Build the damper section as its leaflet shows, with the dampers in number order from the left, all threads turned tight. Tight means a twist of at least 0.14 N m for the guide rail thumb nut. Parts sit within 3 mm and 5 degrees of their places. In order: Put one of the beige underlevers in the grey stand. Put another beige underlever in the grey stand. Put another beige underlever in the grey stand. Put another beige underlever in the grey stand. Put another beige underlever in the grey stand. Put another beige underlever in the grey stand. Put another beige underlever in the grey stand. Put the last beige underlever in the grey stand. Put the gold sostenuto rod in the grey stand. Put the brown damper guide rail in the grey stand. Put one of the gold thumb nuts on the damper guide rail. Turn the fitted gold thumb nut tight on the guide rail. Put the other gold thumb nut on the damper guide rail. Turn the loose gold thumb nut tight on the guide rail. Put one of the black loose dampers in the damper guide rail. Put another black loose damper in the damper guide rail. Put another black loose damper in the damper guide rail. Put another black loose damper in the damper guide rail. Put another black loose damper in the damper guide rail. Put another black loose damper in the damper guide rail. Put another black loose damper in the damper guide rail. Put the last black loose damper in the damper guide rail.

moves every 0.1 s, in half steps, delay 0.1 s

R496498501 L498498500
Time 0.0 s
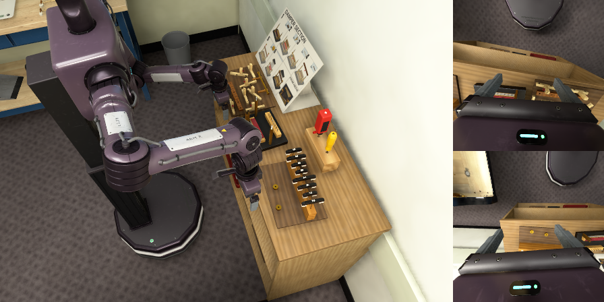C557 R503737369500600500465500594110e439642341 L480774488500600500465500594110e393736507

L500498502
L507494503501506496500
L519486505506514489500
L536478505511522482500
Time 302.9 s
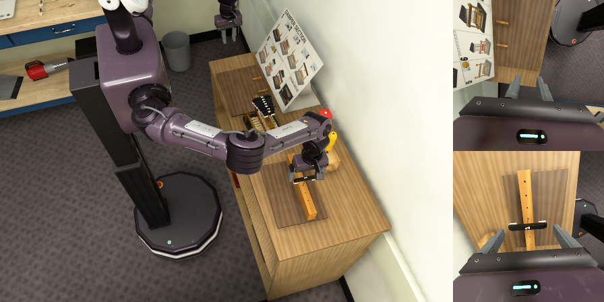C557 R559769401500600500402500480104e501670364 L491741560500600500405500468033e421658580

hold
R500508498
R503518495
R502524498
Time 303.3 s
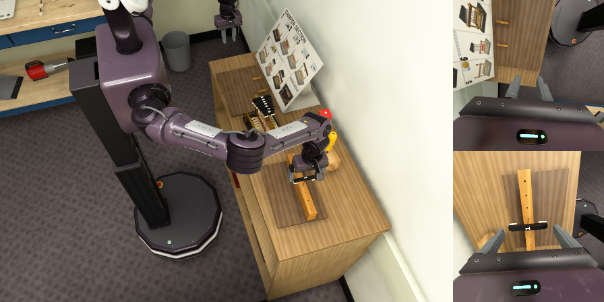C557 R559771400500600500402500480104e501671364 L491741560500600500405500468033e421658580

R500526498e507528507
R498520498
R498510498500502500460
R498502500500502498460
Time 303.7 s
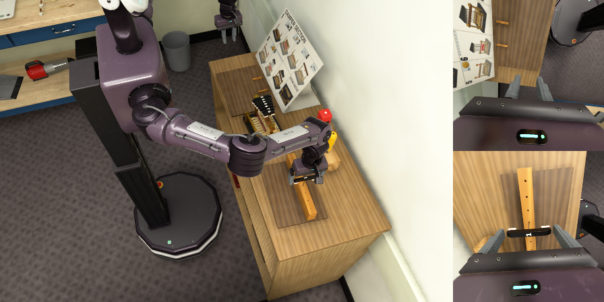C557 R560776400500600500402500481104e502674364 L491741560500600500405500468033e421658580

R496500499500500498460
R496498499500500500500
R498498498500500500460
R500498498500500500490
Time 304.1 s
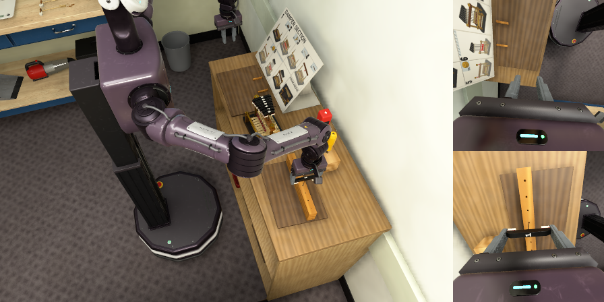C557 R560776400500600500402500481088e502675364 L491741560500600500405500468033e421658580

R500496498500500500490
R498482498500500500490
R498464500
R498442500
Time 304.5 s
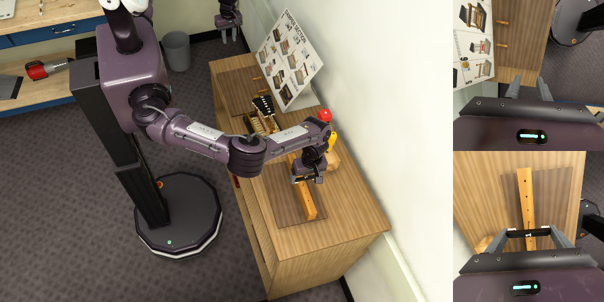C557 R560774400500600500402500481088e501674364 L491742560500600500405500468033e421658580

R498426500
R496416501
R496408501
R496390503e492440512
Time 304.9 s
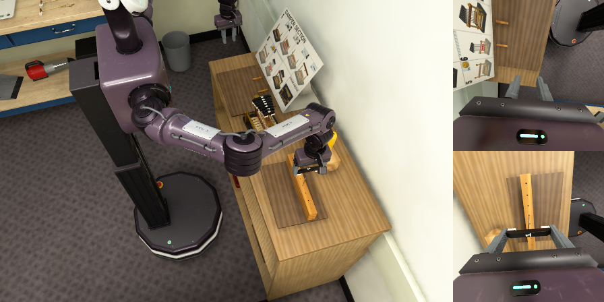C557 R560757400500600500402500481087e499668362 L491741560500600500405500468033e421658580

R492376512e488416525
R481386538e488418535
R466410569e492426546
R457446598498496500500e502446553
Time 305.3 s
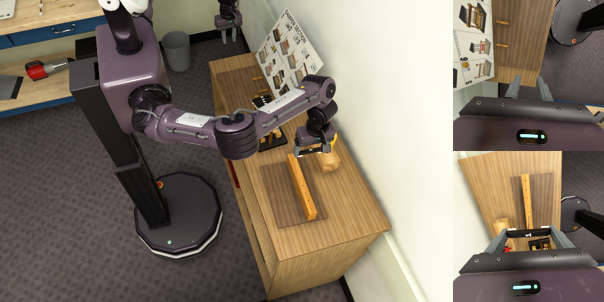C557 R557733406500600500402500481087e496653364 L491741560500600500405500468033e421658580

R451476615500494500500e512470555
R448490622500494500500e515480560
R448492622500494500500e513474571
R446492622500494502500e515480577
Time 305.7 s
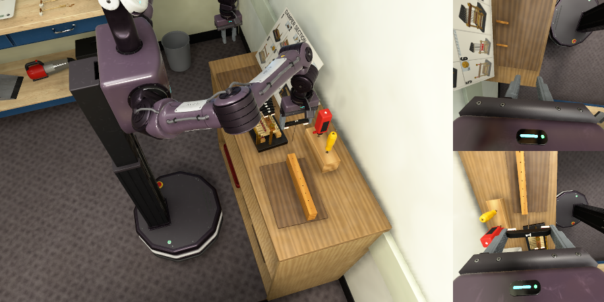C557 R547727432501600499403500477087e497644375 L491742561500600500405500468033e421658580

R446492622502492502500e515490579
R445492620502492500500e514496585
R445492620502494500500e504488595
R448492622500494500500e493484603
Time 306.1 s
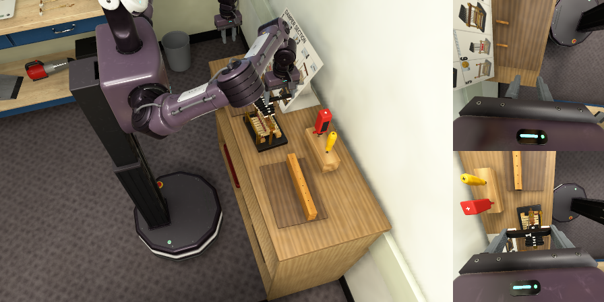C557 R535725459500600499404500472087e499640392 L491741561500600500405500468033e421658580

R449492618500494500500e489492604
R453498605502494500500e491506591
R461510585502496500505e494516576
R475540552e504528554
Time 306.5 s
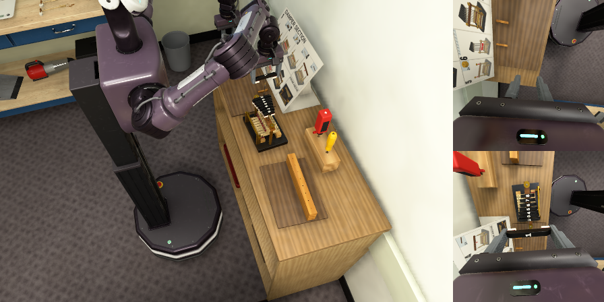C557 R524725485500600499405500468087e497638414 L491742561500600500405500468033e421658580

R488568521
R496568503
R499552496
R499532496
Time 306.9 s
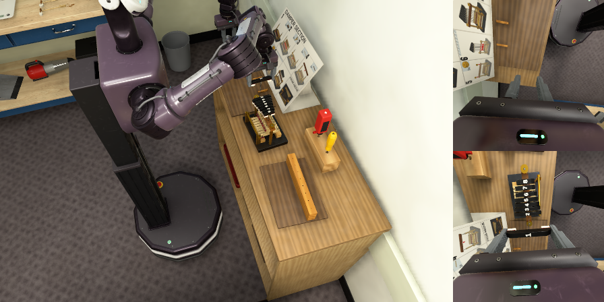C557 R522739490500600499405500468088e500646421 L491741560500600500405500468033e421658580

R498516498
R496506499
hold
hold
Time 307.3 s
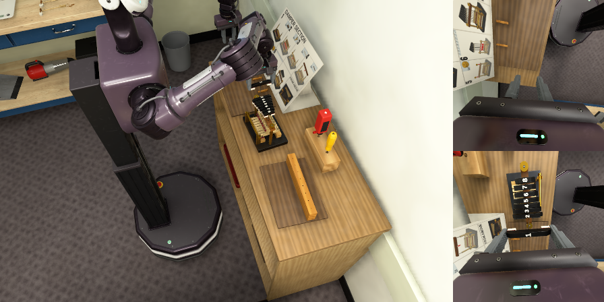C557 R522742490500600499405500468088e500648422 L491742561500600500405500468033e421658580

hold
hold
R499498496
R499498494
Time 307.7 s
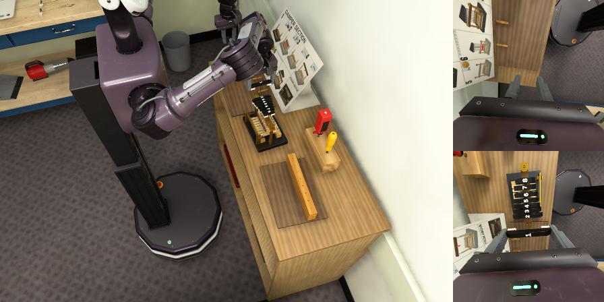C557 R522742490500600499405500468088e501648422 L491741561500600500405500468033e421658580

hold
R499498494
hold
hold
